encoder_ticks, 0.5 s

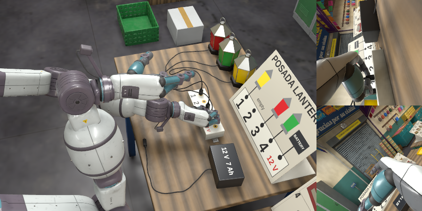R joints 77 3 -19 135 -10 -105 96, 695 -68 542, 81 55 -21, 57 -82 4, 77, tips 22 -10 152, 22 120 155, 9 54 93. L joints 71 27 -55 86 -11 -35 -3, 964 89 61, 84 36 -40, -47 86 -21, 1, tips 22 -43 132, 27 -72 136, 9 -56 78. Torso joints 451. Base. Camera 438 -675 1164, 23 60 -76, 94 -34 1
2921,2078,1835,3579,1930,854,3145,77,22,-10,152,22,120,155,9,54,93,2861,2358,1423,3030,1928,1645,2016,1,22,-43,132,27,-72,136,9,-56,78,451,0,0,2048

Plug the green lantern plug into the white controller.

2822,2237,1743,3606,2031,1003,3158,48,22,10,153,22,98,144,8,54,93,2850,2366,1425,3065,1924,1621,2016,8,22,-36,132,26,-79,136,9,-56,80,451,0,0,2048
